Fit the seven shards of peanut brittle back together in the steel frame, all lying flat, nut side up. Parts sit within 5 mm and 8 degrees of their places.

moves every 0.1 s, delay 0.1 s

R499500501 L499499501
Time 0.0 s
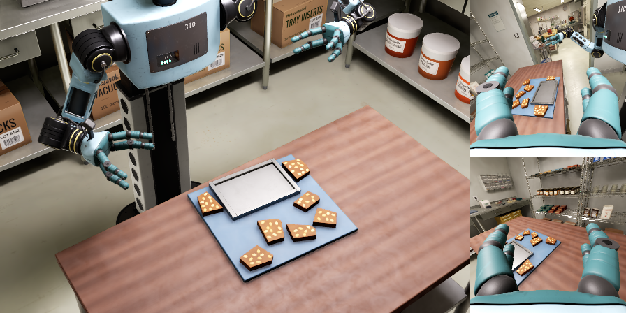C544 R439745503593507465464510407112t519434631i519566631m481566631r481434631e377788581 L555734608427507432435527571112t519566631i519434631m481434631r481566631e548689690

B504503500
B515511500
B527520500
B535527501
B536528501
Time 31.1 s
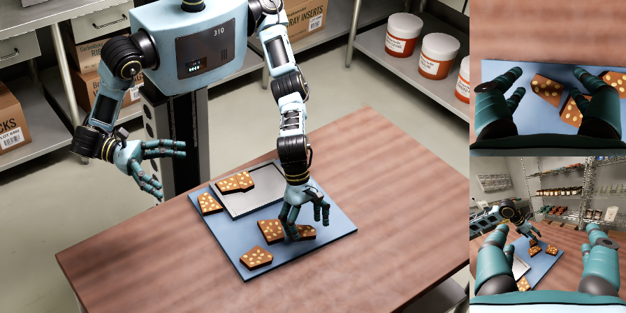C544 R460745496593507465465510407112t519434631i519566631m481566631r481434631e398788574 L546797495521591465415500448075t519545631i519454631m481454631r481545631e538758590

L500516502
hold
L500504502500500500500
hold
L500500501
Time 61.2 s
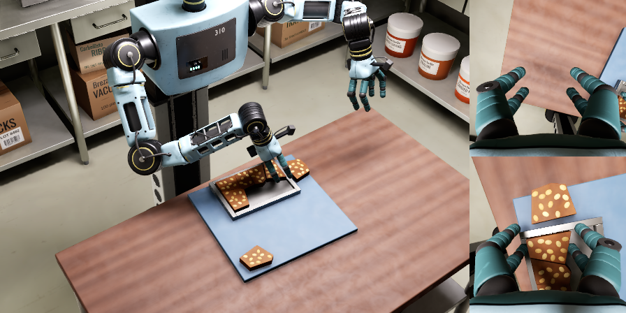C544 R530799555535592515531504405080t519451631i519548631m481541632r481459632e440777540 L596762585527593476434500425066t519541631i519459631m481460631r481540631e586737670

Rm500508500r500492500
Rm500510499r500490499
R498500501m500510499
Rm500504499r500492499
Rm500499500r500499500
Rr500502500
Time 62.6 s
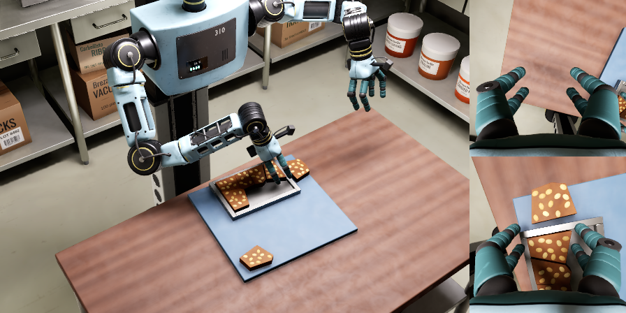C544 R530798554536592515531503405080t519451631i519548631m481548632r481452631e440776540 L596762585527593476434500425066t519541631i519459631m481460631r481540631e586737670

R493472468500497500500r500499500
R490478451500495500500
R488485440500495499500
R487492435499494499500
R487497433499494499500
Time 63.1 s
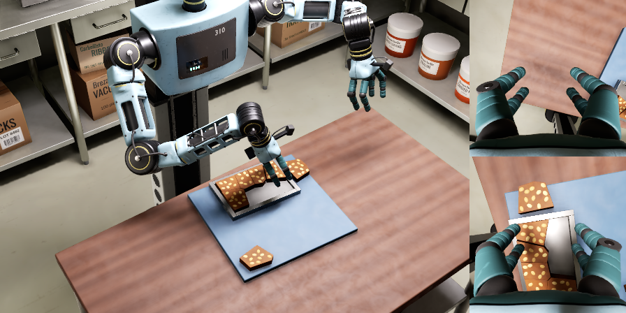C544 R527789538535592517536503407080t519451631i519548631m481548632r481452631e438770533 L596762585527593476434500425066t519541631i519459631m481460631r481540631e586737670

R487499432499494499500
R487499432499494499500
R486499433499494498500
R486499433498495498500
R486500433498495499500
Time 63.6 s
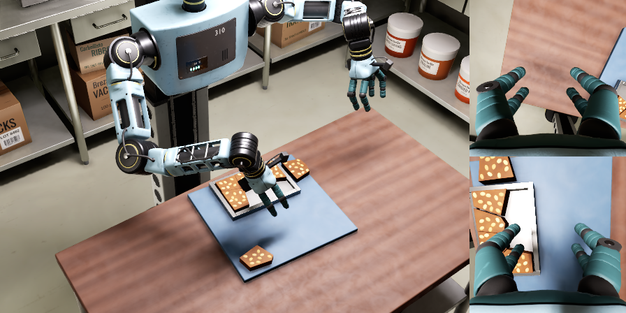C544 R522788510535592520545502411080t519451631i519548631m481549632r481452631e436763526 L596762585527593476434500425066t519541631i519459631m481460631r481540631e586736670

R486501433498495499500
R487506438499495499500
R489512446499495499500
R492517461
R494518475498498500500
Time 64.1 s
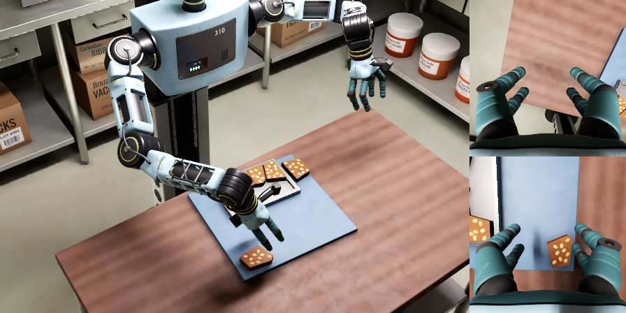C544 R517791484535591522551501414080t519451631i519548631m481549632r481452631e442753522 L596762585527593476434500425066t519541631i519459631m481460631r481540631e586736670

R496513488
R497507496
hold
R499501501
hold
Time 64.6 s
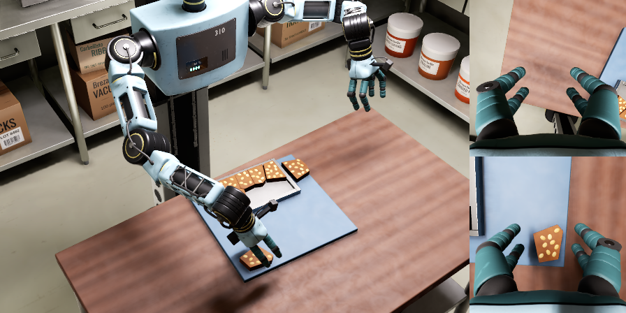C544 R516795479535591521553500415080t519451631i519548631m481549632r481452631e443752522 L596762585527593476434500425066t519541631i519459631m481460631r481540631e586736670

hold
R499507501t500504500i500496500m500491500r500505500
R499515501
R499519501t500504500i500496500m500497500
R499516501t500504500i500496500m500497500r500505500
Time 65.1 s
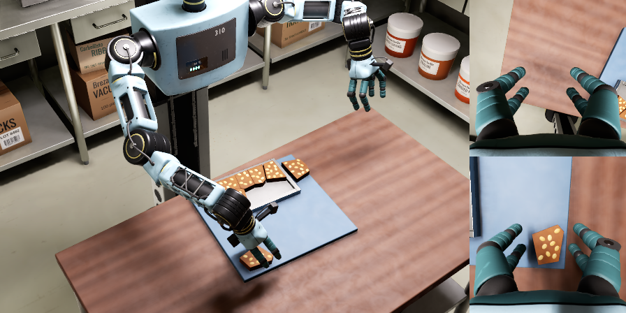C544 R516799479534591521552500415074t519455631i519545631m481542632r481456631e443753523 L596762585527593476434500425066t519541631i519459631m481460631r481540631e586736670

R499510501t500504500i500496500r500505500
Rt500504500i500496500
Rt500504500i500494500m500494500r500506500
Rt500502500i500498500m500499500r500501500
Rt500506499i500492499m500492499r500509499
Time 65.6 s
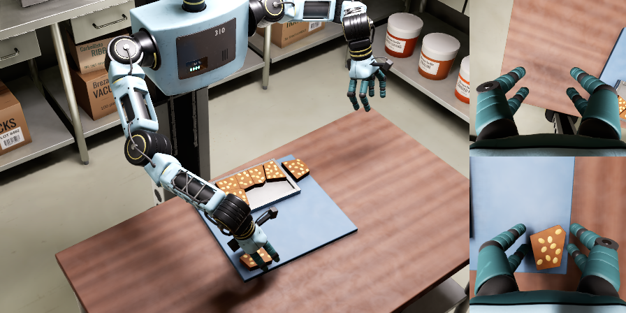C544 R516802479535591521552500415062t519461631i519539631m481538632r481462631e444754523 L596762585527593476434500425066t519541631i519459631m481460631r481540631e586736670

Rt500499500i500501500m500501500r500499500
Rm500491500r500508500
Rt500497500m500492500r500507500
hold
Rm500491499r500507500
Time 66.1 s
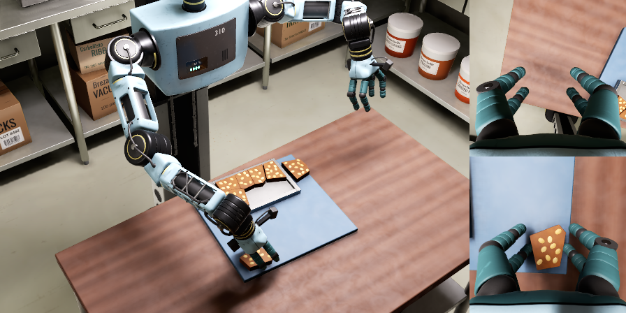C544 R516802479535591521552500415063t519460631i519540631m481532632r481467632e444754523 L596762585527593476434500425066t519541631i519459631m481460631r481540631e586736670

Rm500491499r500508500
Rr500508499
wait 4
R499494501
R499487501
R499477501500502500500
R499471502500506500500
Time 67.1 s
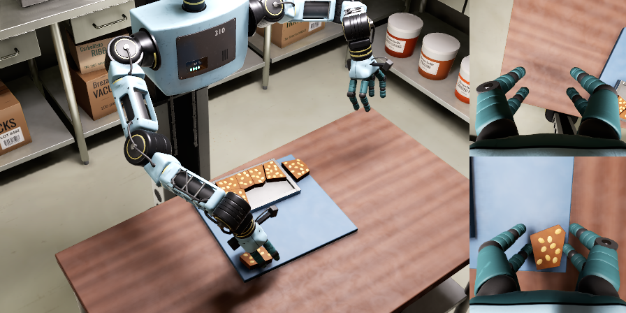C544 R516799479534591521552500415063t519460631i519540631m481532632r481468632e443753523 L596762585527593476434500425066t519541631i519459631m481460631r481540631e586736670

R500472503500513500500
R501478505500519499500
R501487505500523499500
R501494506500525499500e485511501
R501498506500525500500
